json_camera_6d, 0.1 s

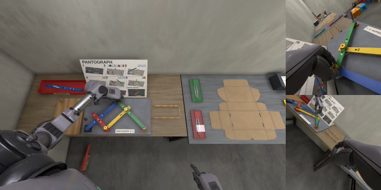R 273 418 664, 0 38 93, -18 -91 37, 0, tips 33 78 95, 26 110 121, 5 40 64, -11 37 59, -27 36 54. L -182 38 947, -1 36 93, -100 6 -3, 17, tips 16 -31 124, 22 -63 125, 5 -62 125, -12 -43 56, -28 -40 51. Base. Head 35 68. Camera 939, 0 -38 -93
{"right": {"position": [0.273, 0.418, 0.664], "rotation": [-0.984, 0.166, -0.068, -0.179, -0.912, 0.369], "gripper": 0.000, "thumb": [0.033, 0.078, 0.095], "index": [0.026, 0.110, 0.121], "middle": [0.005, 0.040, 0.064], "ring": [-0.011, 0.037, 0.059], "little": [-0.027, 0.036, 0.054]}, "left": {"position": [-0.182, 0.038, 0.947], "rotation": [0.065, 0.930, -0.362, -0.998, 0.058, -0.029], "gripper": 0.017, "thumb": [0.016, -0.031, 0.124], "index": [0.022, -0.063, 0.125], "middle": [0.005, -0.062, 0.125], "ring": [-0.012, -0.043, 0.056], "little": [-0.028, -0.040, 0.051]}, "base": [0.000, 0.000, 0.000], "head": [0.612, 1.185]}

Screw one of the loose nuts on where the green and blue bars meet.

{"right": {"position": [0.273, 0.418, 0.664], "rotation": [-0.984, 0.166, -0.068, -0.179, -0.912, 0.369], "gripper": 0.000, "thumb": [0.033, 0.078, 0.094], "index": [0.026, 0.110, 0.121], "middle": [0.005, 0.040, 0.065], "ring": [-0.011, 0.037, 0.059], "little": [-0.027, 0.036, 0.054]}, "left": {"position": [-0.182, 0.037, 0.947], "rotation": [-0.196, 0.911, -0.364, -0.981, -0.183, 0.069], "gripper": 0.002, "thumb": [0.019, -0.061, 0.112], "index": [0.021, -0.047, 0.120], "middle": [0.005, -0.048, 0.119], "ring": [-0.012, -0.042, 0.056], "little": [-0.028, -0.040, 0.051]}, "base": [0.000, 0.000, 0.000], "head": [0.611, 1.186]}
